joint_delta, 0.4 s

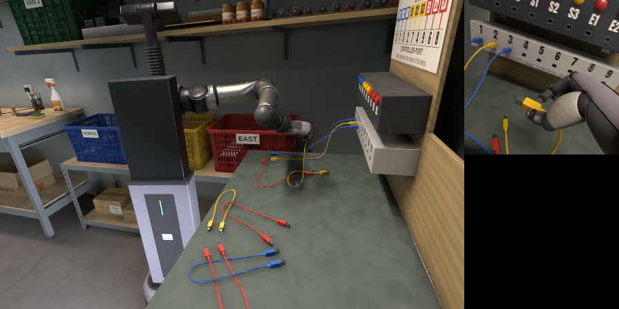R joints 117 78 -110 106 142 -104 -66, -123 -593 181, 52 -32 -79, -27 -94 21, 2, tips 14 29 104, 13 49 105, 6 38 53, -9 36 47. Torso joints 735. Base. Camera -1060 -458 521, 91 14 -39, 12 -99 -7

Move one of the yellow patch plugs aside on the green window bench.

R436612409440544538706498t502518493i504482492m500499501r500501500 B500500500
